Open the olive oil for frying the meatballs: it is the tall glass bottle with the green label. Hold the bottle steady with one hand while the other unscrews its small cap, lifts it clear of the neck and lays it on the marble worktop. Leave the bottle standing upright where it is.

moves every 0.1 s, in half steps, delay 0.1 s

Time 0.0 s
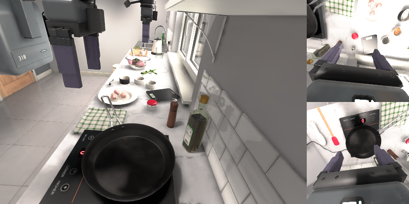C531 R465531324500600500503500600094e390463316 L493528440500600500503500600094e421473462

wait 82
R499504501501494499494 L497498503500508500466
R494510503503488494500e478500483 L496496507499518499500e494482528
R486520505506478489500e458504468 L493494510497532497500e485466551
R483528508509468486500 L488492511497546494500e476458562
R480534511510460482500 L486490514496556493500e473462564
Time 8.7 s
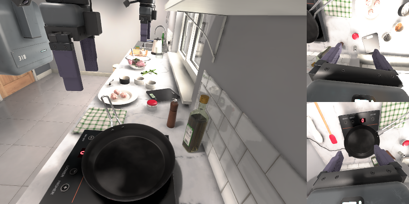C531 R464534324504600502493498600094e385463312 L492527441501600499517501599094e419469468

R479536512509456478500 L487490515495564491500e477470563
R480536514508454476500 L485490517496566490500e479474559
R483536514505454476500 L487490515499566490500e479478553
R484536515502454473500 L488492514500566489500e486488552
R484536515501454472500 L488494511499566487500e490496554
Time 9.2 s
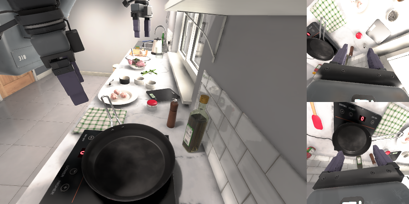C531 R458543328521597515452496588088e371475295 L488525445507600494569499572060e412461484

R487536518501454472500 L491494511499566487500e493500554
R490534518499454470500 L493494510500564486500e490500548
R491532517496454467500 L494496508502564484500e490502548
R494532517494456467500 L493498507503564483500e491502545
R498530518492458469500e487610466 L497498506505562482500e495506544
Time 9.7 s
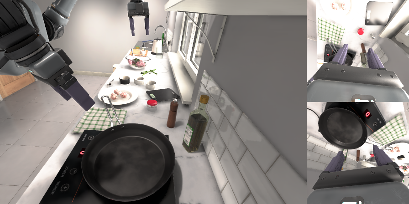C531 R455553332538588528420516558088e360496281 L486523448515598487598488517060e410460498

R500528517491462470500e502642470 L500498503503558483500
R502528520488460467500 L500500500503556480500
R504528524485458464500e516658502 L500502500505558479500e492508538
R508530526484460463500e494612508 L503504497506560478500
R511530523481460460500e477576511 L506506494506560475500
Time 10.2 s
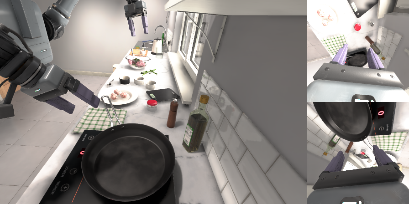C531 R455561338552577538414547521088e361535276 L485523448523595480587470462060e407462509

R515528524478458457500e477566514 L509508492508560473500
R521526527477460456500 L510510490508560470500e499514531
R526524530476460454500 L514514486509558469500e511526534
R532522533473462454500 L519516482509556466500
R539520535469464453500 L522518476509556466500
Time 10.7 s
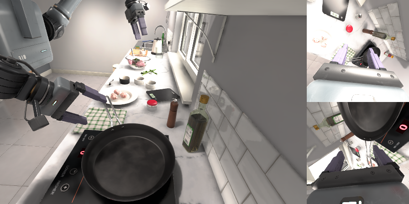C531 R460569345564562547440577479088e356554280 L488526446534589471542458420060e407465517

R543518536467464451500 L525520474511552465500
R550516538466466453500 L530526471509548463500
R556514538466468453500 L533528465509544463500
R566510540463470453500 L538530461509542461500e531530504
R573510544461472451500e557550531 L541534456508538459500e535536499
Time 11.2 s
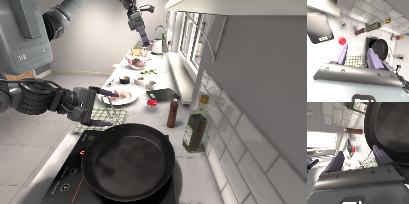C531 R472574356571546553491581442088e360561283 L496532438546579460485462408060e410469520

R582506546460474452500e570556541 L546538450507534461500
R588504549459476454500 L552542445507530461500
R594498549457478455500 L555542442505526462500
R595496547458480459500 L556546440504522463500e554558476
R597494546461482462500 L556546440501516466500e554564473
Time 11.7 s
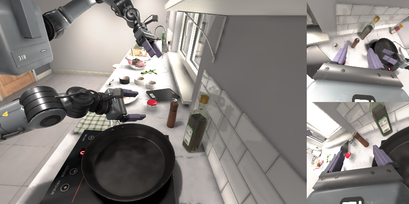C531 R495576369576534555538546420088e380573294 L509543424558563449447483417060e421478515

R597492543464484465500 L555544442498512472500
R583492537468488472500 L548538446496510476500e540556464
R570492530475490480500 L541534456498506480500e536562474
R550494521483492485500 L529524470497502486500
R532496513490496490500 L519514479497502491500
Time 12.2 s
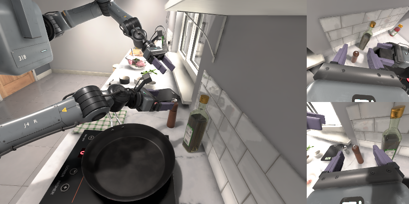C531 R519574380577529557557507418088e401574307 L523554409567547442435498424060e434495506

R514498506 L509508489
R504498502499500499500
hold
hold
hold
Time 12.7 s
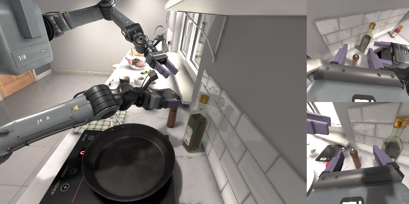C531 R523573382577528557559500419088e404573310 L526556406568544441434500425060e436498504

B502495500
B506483499
B511469498
B515457497
L502498496 B517452497
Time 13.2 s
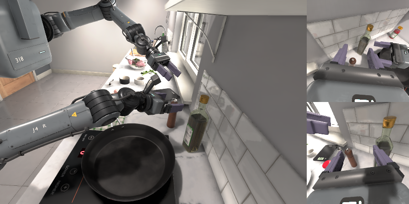C531 R526574372578528556559500419088e406573302 L529556397567544441434500425060e438498497

B517454497
B514463497
B509477498
hold
hold
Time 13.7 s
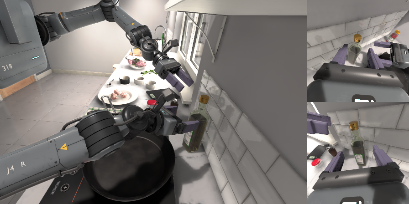C531 R532573349578528556558500419088e412573280 L535556374567544440433500426060e447498474

hold
hold
hold
hold
hold
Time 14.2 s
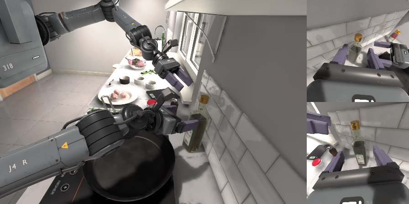C531 R532573351578528556558500419088e412573280 L535556375567544440433500425060e446498474

R507504504 L506500497500504500491
R514512509 L514502495500510500500
R527522516 L526504489500518500500
R535528522 L536508482500524500500
R542530524 L539508477500526500500
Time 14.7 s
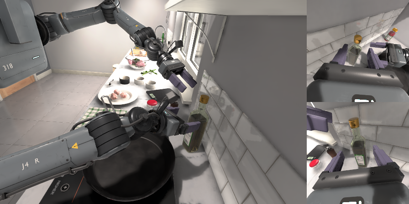C531 R536577354578528556558500419088e414574283 L539557373560544434426500433060e448501473

R542534524 L535508472500528500500
R542534526 L530506471499528499500
R540534528 L526506469499528499500
R539530526 L522506468500528500500
R533528523 L518504469500524500500
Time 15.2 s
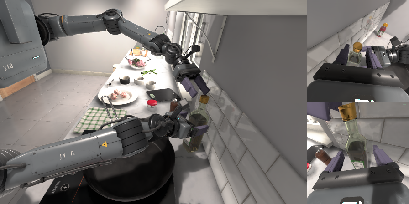C531 R548586361578528556558500419088e423574294 L548559366541544420411500455051e452512460

R528524518 L512504475500520500500
R519518515 L507504482500516500500
R513512510 L505502487499510499500
R508506506 L503500492499506499500
R506502503
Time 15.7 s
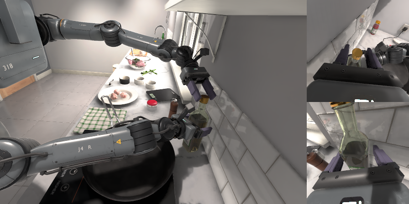C531 R554591365578528556558500419088e428573301 L550560360527544414405500470051e453524444

L501500499
hold
hold
R499502499500500500460 L500500500500500500460
R500502500500500500460 L500500500500500500460
R500500500500500500460 L500500500500500500460
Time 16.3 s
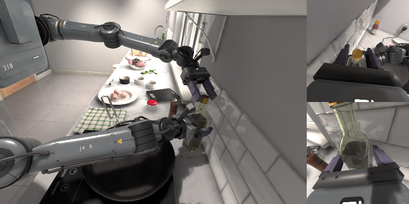C531 R554592365578528556558500419088e428573302 L551560360527544414405500470051e453525441

hold
R500500500500500500460 L500500500500500500460
R501500499500500500460 L500500500500500500469
R501500499500500500490 L500500500500498500500
R501500499500500500490 L503500500500486500500
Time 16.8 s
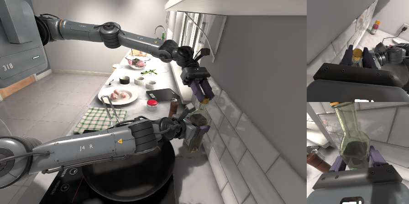C531 R554592366578528556558500419068e428573302 L551560360527544414405500470031e453525441

R501500499500500500490 L503500500500472500500
R500500500 L503500503500460500500
L503500503501450501500
L503500503501442501500
L504500504499436501500e492458491
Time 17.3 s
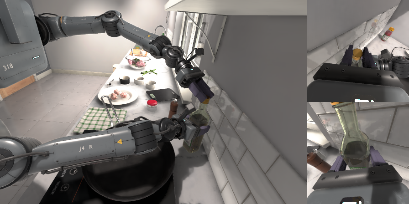C531 R554591365578528556558500419066e428573302 L552560360555544429421500439031e453514453

L503500506499432501500
L503500506501432501500
R501500501500502500490 L501500504500436500500
L501500504500438500500
L501500504500444500500
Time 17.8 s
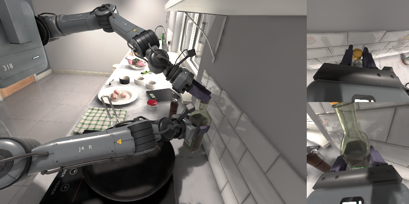C531 R554592365578528555558500418065e428573302 L553559362586544474471500404031e451508442

L500498503500452500516
L497500503499468501500
hold
hold
hold
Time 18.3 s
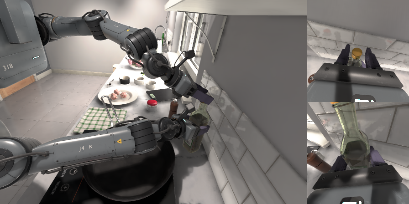C531 R554592365578528555558500418065e428573302 L553559363590544500500500400047e446514422

L500500497500512500500
L502500496500534500500
L503500497500554500500
L499500496500568500500
L496500493500576500500
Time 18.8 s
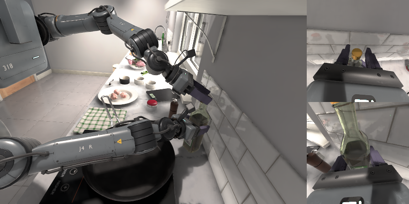C531 R554592365578528555558500418065e428573302 L553560362586544474471500404047e450509436

L495500491499582501500
L493498493499582501500
L494498494499580499500
L494498497499568499500
L494498497499552499500
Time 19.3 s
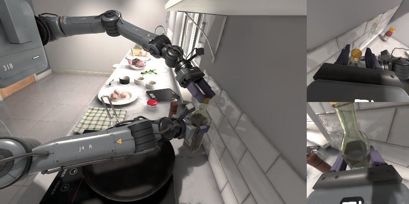C531 R554592366578528555558500418065e428573302 L552560360547544424415500447047e453513452

L496498498499540499460
L497500500500524500460
L497500500500508500460
hold
hold
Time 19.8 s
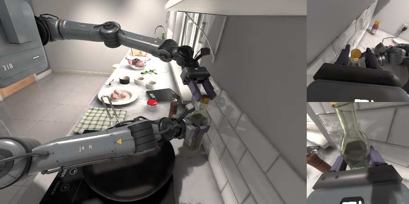C531 R554592365578528555558500418065e428573302 L550559360527544414405500470040e453525442

L500500500500500500466
hold
L501502499499488501500
L501502499499474501500
R501500501 L501502501501464501500
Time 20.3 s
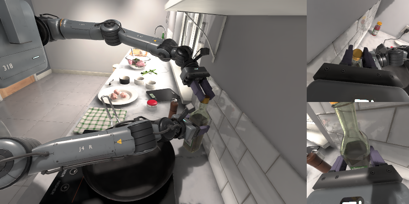C531 R554592365578528555558500418064e428573302 L551559360533543416407500463031e453523444

L504502502501448501500
L503502503501432501500
L503502506500424503500
R501500501499498501500 L503502506499420501500e491472447
L501500504500422500500
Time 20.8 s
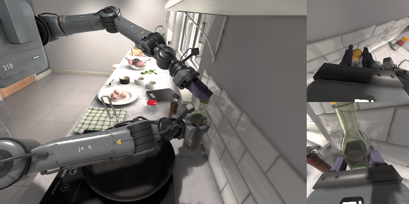C531 R554592365578528555558500418064e428573302 L553559361574544449443500418031e452509452

L501500504500426500500
L501500504500434500500
L498500504500446500516
L497500503500470500500
L497500500499490501500
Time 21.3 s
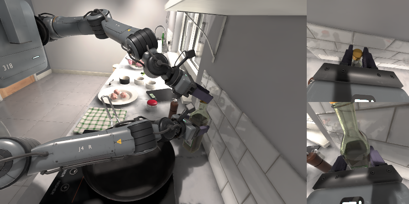C531 R553592365578529556558500419064e428573302 L553559362590543499499500400031e447513425

R504500504
hold
hold
L501500501500504500500
L501500499500522500500
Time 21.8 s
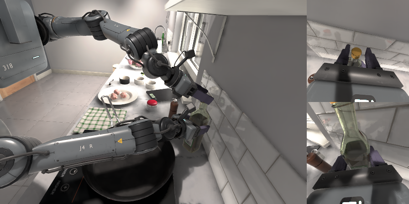C531 R554592365578529556558500419064e428573302 L553559362590544500500500400047e446514422

L503500497500542500500
L501500499500558500500
L497502494500570500500
L495502491500580500500
L493500493500584500500
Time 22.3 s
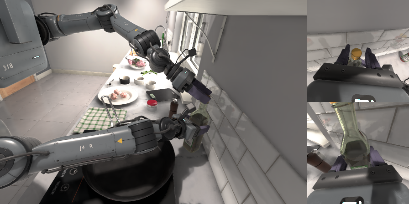C531 R554592365578529556558500419064e428573302 L553559361579544458453500411047e451508444

L494498494500582500500
L496498496499576501500
L494500497499562499500
L493500498499548499500
L494500500500534500500
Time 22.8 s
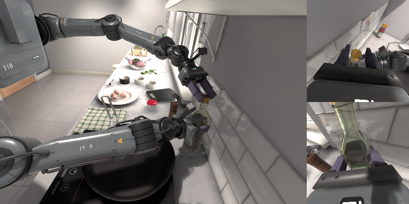C531 R554592366578529556558500419064e428573302 L551559360536544418409500460047e453518450

L497500500500516500500
hold
hold
hold
L500500500500500500460
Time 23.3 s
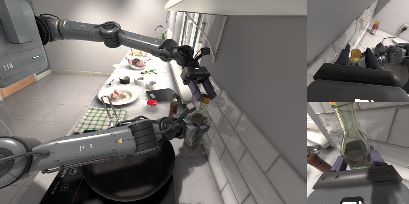C531 R554592366578529556558500419064e428573302 L551559360527544414405500470047e453525441

L500500500500500500460
L500500500500500500460
L500500500500500500460
L499502499500500500490
L499502499500500500490
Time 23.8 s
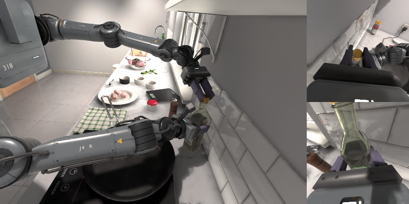C531 R554592366578529556558500419064e428573302 L551559360527544414405500470031e453525442

L499502499500496500490
L501502499500482500500
L503502500499468501500
L501502501500456503500
L501502501501440501500
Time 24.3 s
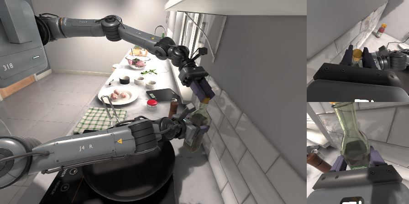C531 R554592365578529556558500419064e428573302 L552559360542543420412500453031e453518449

L503502503501428501500
L503502506500422503500
L503502506500420500500
L501500504500424500500
L498500504500430500500
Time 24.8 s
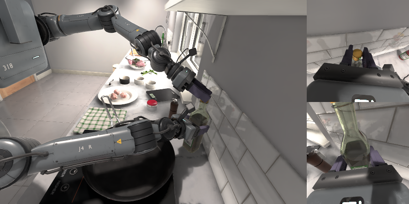C531 R553592365578529556558500419064e428573301 L553559362584543467463500407031e451509446

L498500504500440500500
L497500503499458501516
L497500500499480501500
hold
hold
